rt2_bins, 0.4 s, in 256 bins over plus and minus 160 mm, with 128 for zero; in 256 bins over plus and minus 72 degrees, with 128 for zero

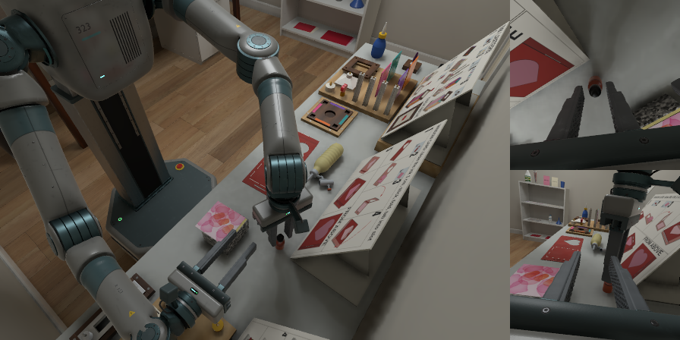R 687 -171 123, -1 100 -9, 100 1 0, 46. L 734 -76 55, 0 0 -100, -42 -91 0, 36. Base. Camera 912 -397 778, -39 49 -78, 80 60 -2

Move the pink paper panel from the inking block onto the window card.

0 128 128 128 128 128 128 163 128 128 134 128 128 128 168 128 128 128
